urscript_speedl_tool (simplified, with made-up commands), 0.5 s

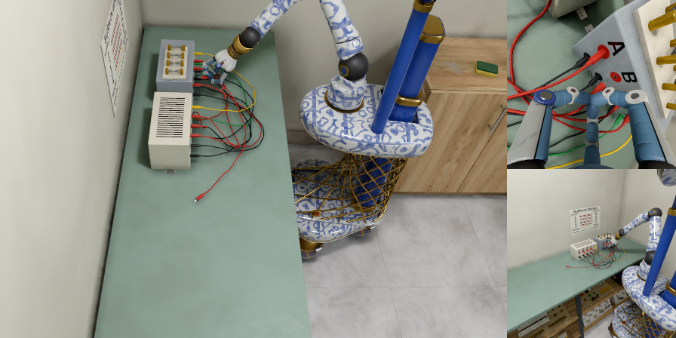R -84 1302 1584, -61 79 -3, -44 -30 85, 1, tips 0 -9 133, 6 3 130, -7 6 134. Base. Camera 1397, 6 76 65, 100 -7 0

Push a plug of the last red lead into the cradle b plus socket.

speedl(in_tool([0.004, 0.002, 0.011, 0.00, 0.00, 0.00]), a=5)
rq_move(255)
set_thumb([0.000, 0.000, 0.000])
set_index([0.000, 0.000, 0.000])
set_middle([-0.003, 0.002, 0.003])
set_base([0.000, 0.000, 0.000])
